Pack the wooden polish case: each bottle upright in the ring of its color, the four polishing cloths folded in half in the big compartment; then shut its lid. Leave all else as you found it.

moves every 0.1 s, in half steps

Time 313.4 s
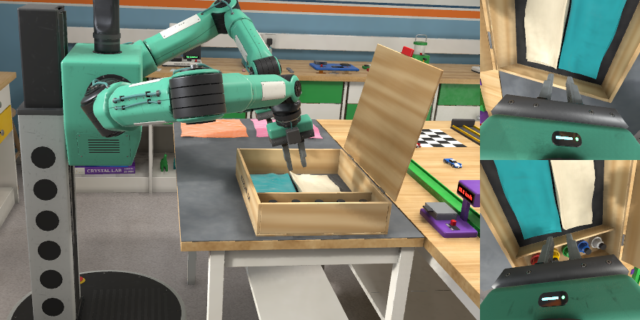C519 R542630609524597511596475510026e481564524 L536630664526596494404525489027e490547750

R461476563498498511500e531468541 L458476563499498509500
R455488576497500512506e542470550 L453486574497500512506
R452494581497500512500e545470557 L449494581499500513500
R450494582499498513506e543470560 L449496581499498513506
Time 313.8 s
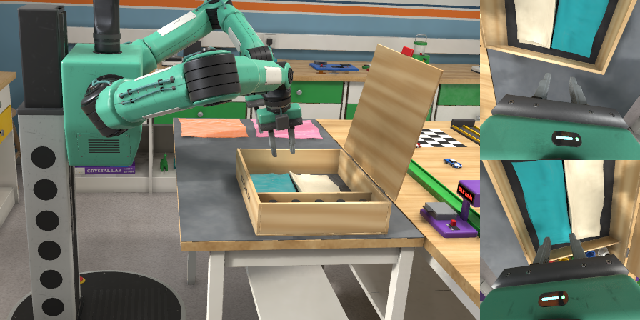C519 R534627623516598510598483511038e488557534 L527626678518598493402517488039e483546765

R449494581499498513500e542472564 L449494581499498513500
R450494582499498513506e543476567 L449494581498500515506
R450494582499498513500e541478571 L449494581499500513500
R452496581499500513504e538480571 L449496581499498513504
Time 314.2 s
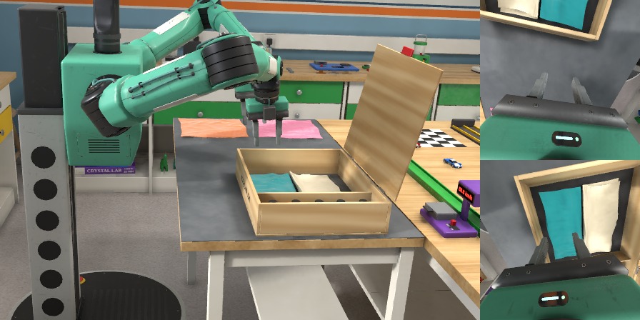C519 R524626640506599509599493513050e497551548 L517625695509599491401508487051e473548782

R450496580500500512500e537484573 L449498581500498512500
R450498580501498510500e534486573 L450500580501500510500
R448502578e529486575 L448502578500500507500
R446508577501500503500e525486580 L448506578
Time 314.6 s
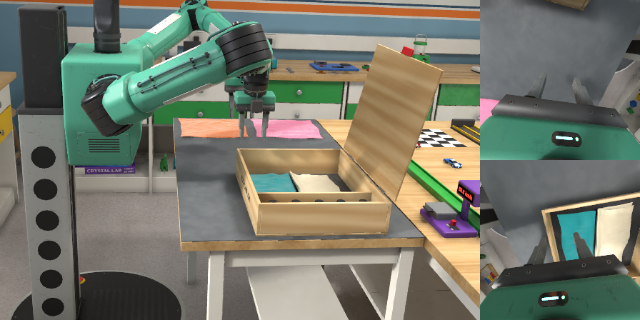C519 R514626657499600508599500513054e504547563 L506626712502600491401501486055e460552797

R446510577 L448508578
R446510577 L446510577e420532559
R448510576 L446510577e415536555
R449508574 L450508575e415544553
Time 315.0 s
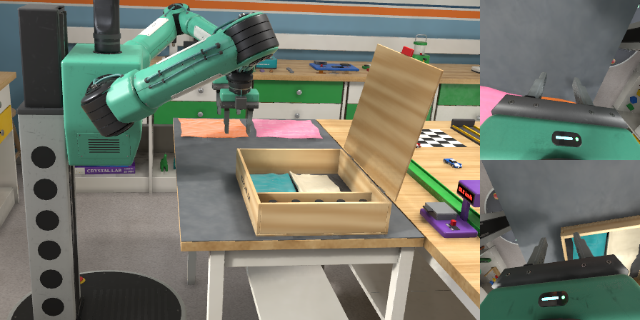C519 R503628674499600508599500513054e508544581 L495628729502600491401501486055e442559810

R455506564 L456508567e423544544
R462506552 L463506555e435538532
R471506538 L471504538
R478504527 L481502526
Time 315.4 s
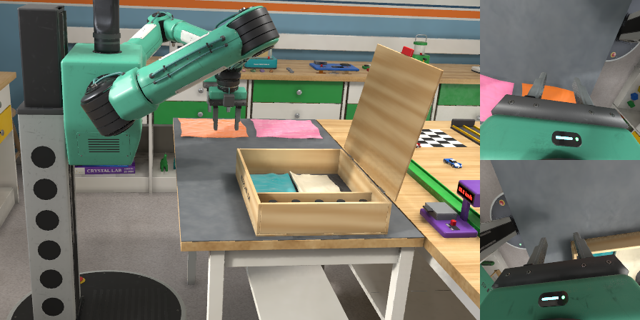C519 R495630686499600508599500513054e509542595 L488630742502600491401501486055e428568818

R490500512 L490500512
R496498502
hold
hold
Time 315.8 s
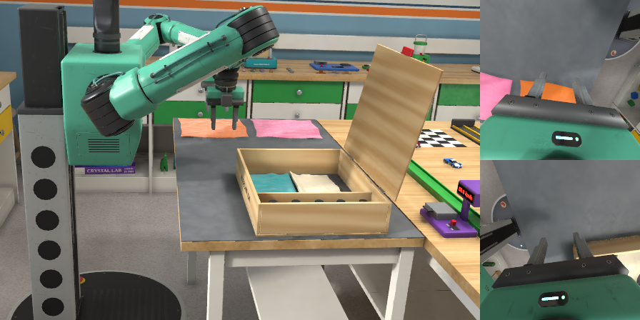C519 R494630688499600508599500513054e509542597 L487630744502600491401500486055e425570819

L498498499
hold
R498500496 L498498496
R499500494 L499498494
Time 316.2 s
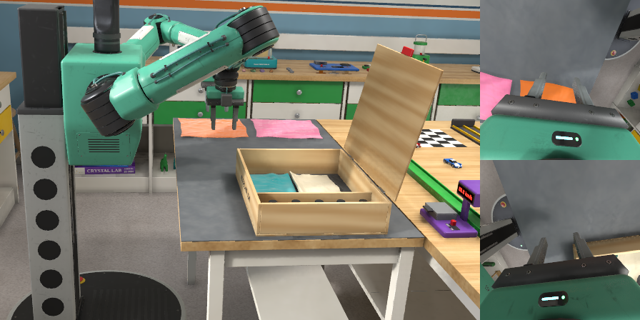C519 R494630688499600508599500513054e509542597 L486630744502600491401500486055e425570819

hold
hold
hold
hold
B500506500
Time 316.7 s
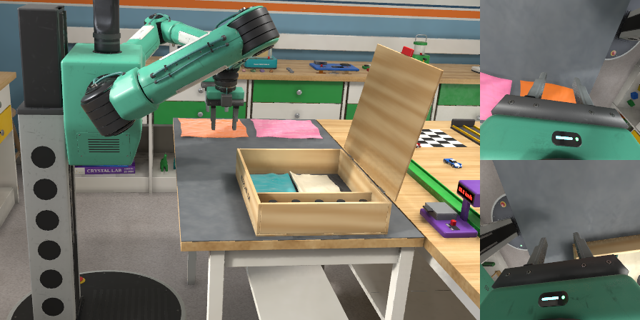C519 R494630687499600508599500513054e509543597 L487630743502600491401500486055e426570819

B500516500
B501528500
B501539500
B501549499
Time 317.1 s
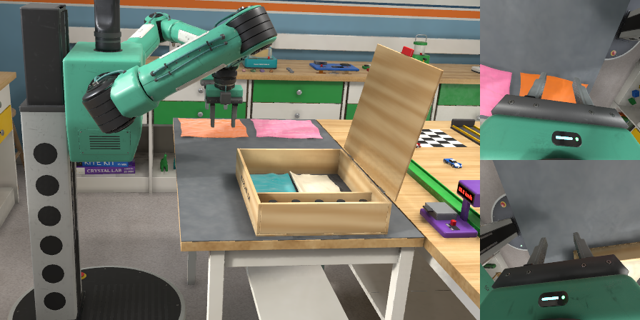C519 R493630697499600509599500513054e508543608 L485630753502600492401500486055e424570829

B501556499
B502562499
B502566499
B501569499
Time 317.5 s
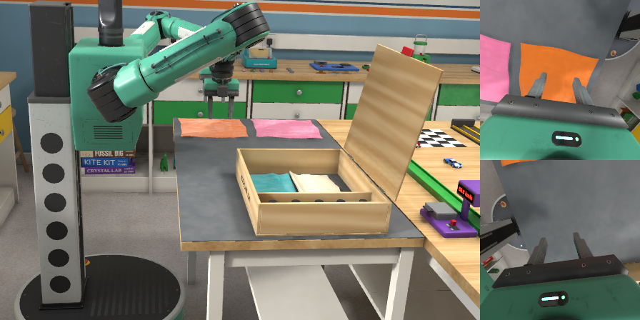C519 R490630723499600509599500513054e505543632 L483630779502600491401500486055e422570855

B501568499
B501566500
B502561500
B501555499
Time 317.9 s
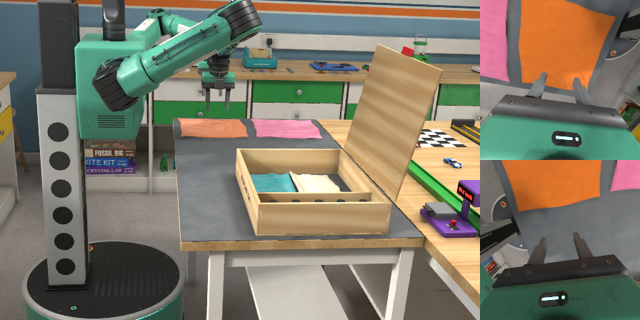C519 R487630751499600508599500513054e501542660 L480630807502600491401500487055e419569882

B501547499
B501538500
B501527500
B500515500
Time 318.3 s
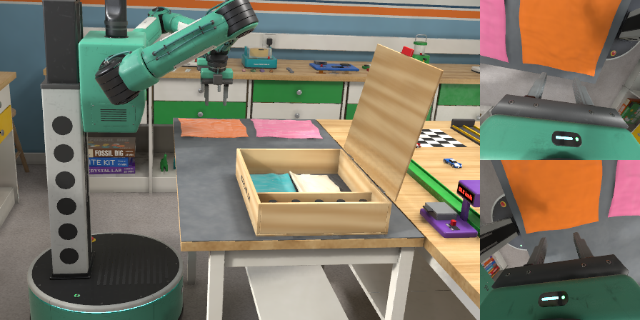C519 R485630767499600508599500513054e499542676 L478630823502600491401500487055e418569898

hold
hold
hold
hold
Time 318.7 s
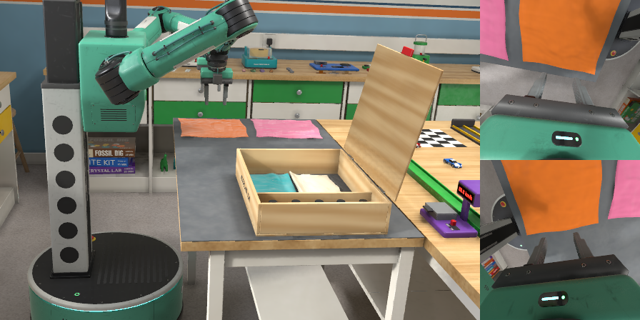C519 R485630767499600509599500512054e499542677 L478630823502600491401500487055e418569900

hold
R499508497 L497508498
R499518494 L497516493
R498530492500498500500 L497530493
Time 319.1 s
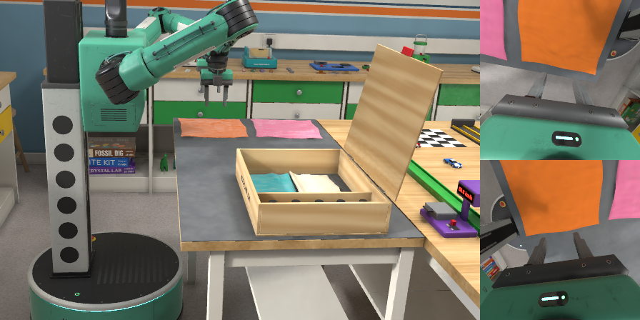C519 R485632768499600509599500513054e500543678 L478632824502600491401500487055e418570900

R498540492 L497540493500498500500
R498552492500498500500 L495552492
R498560492 L494560491500498500500
R498564492500498500500 L494566491500498500500
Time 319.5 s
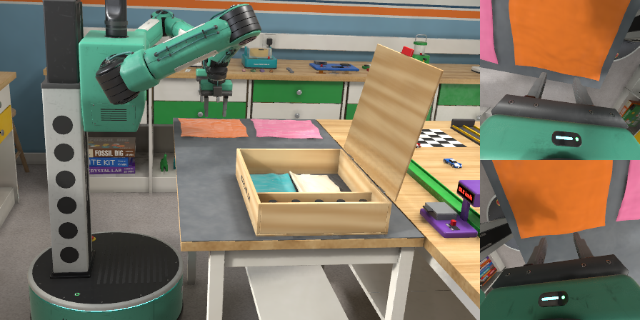C519 R485643766499600508599500514054e502548679 L477642822501600491401500486055e420573900

R500564493e515528514 L495564492
R499558494502498501500e512526515 L498556496e516528501
R499546497e510524514 L498546499
R498534499e510522511 L498534499
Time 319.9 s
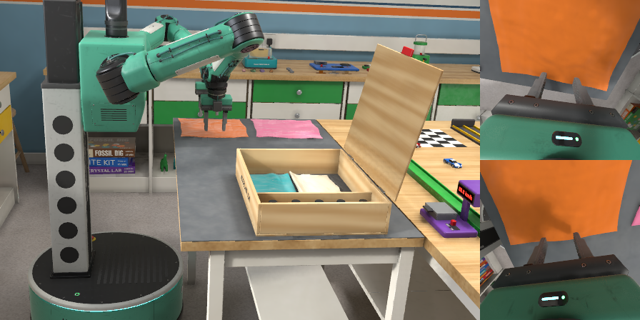C519 R485655765498600509599501515054e505554682 L477655822501600491401500485055e424578900

R498524499 L497524498
L499512497
R499502497
R499498497
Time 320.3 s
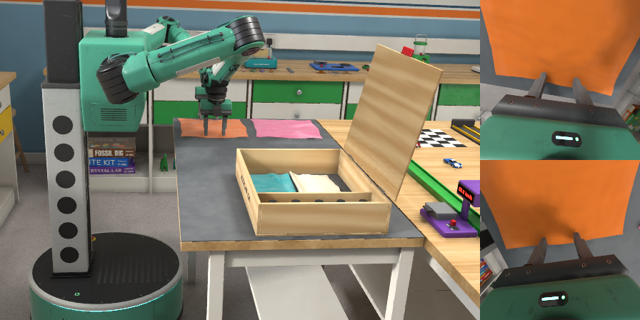C519 R485658765498600509599500515054e506556684 L477659822501600491401500485055e425579900

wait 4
L498498496
hold
hold
hold
R498500499
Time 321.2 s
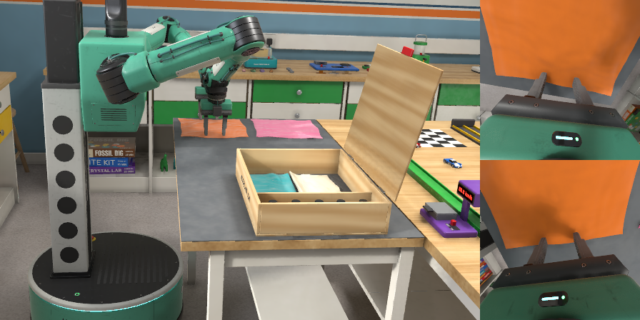C519 R485658765498600509599500515054e506556683 L477659821501600491401500485055e425579900

R498502499 L499500497
R498504499 L499502497
R498504499 L498504499
R498504499 L498504499
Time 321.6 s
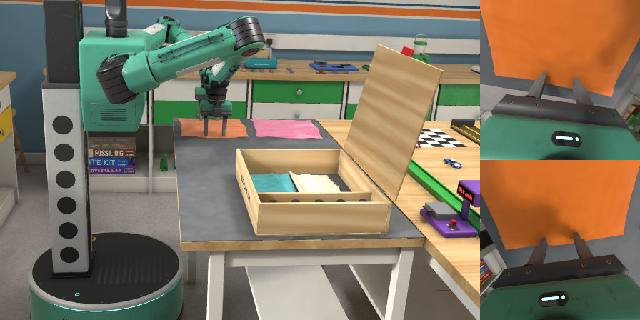C519 R485659765498600509599500515054e506556684 L477659821501600491401500485055e425579900

R498504499
R498504499 L499504497
R498504499
R498506499
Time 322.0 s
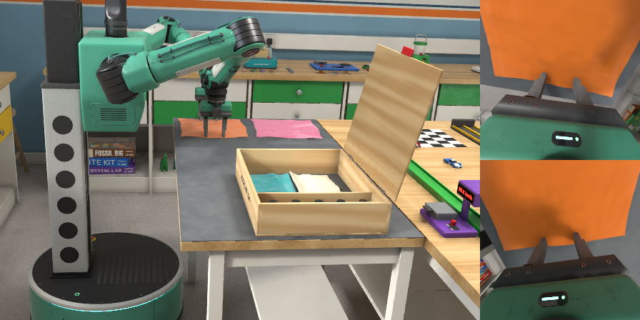C519 R485660766498600509599500515054e506557684 L477660821501600491401500485055e425579900

L498502499
R498504499500500500494 L498502499500500500494
hold
hold
